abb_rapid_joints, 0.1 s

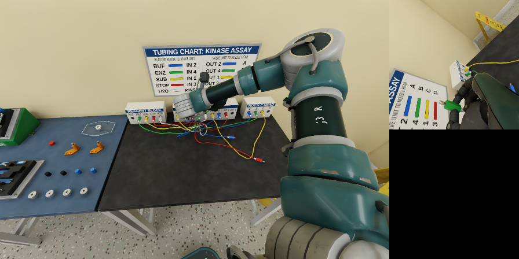R joints 115 41 -135 107 -135 108 55, 591 -351 272, 84 -53 -10, -53 -77 -36, 0, tips 16 36 105, 18 57 109, 7 45 63, -10 43 56, -22 42 51. Torso joints 725. Base. Head -24 46. Camera 127 -37 598, 63 -28 -72, -40 -91 0
MoveAbsJ [115.4,40.5,-134.8,107.0,-134.6,107.7,55.1], vmax, fine, tool0;
g_MoveTo 0.0;
Set_thumb [16.3,36.1,105.1];
Set_index [18.5,56.8,108.6];
Set_middle [6.8,44.9,63.0];
Set_ring [-9.9,43.2,56.0];
Set_little [-21.9,41.9,50.6];
Set_torso [725.3];
Set_base [0.0,0.0,0.0];
Set_head [-23.8,46.0];

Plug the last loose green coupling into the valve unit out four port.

MoveAbsJ [116.0,44.3,-133.8,107.5,-130.7,103.2,49.6], vmax, fine, tool0;
Set_thumb [20.8,55.3,94.9];
Set_index [23.5,35.6,93.3];
Set_middle [6.8,45.0,63.0];
Set_ring [-10.1,42.6,55.8];
Set_little [-21.5,41.9,50.5];
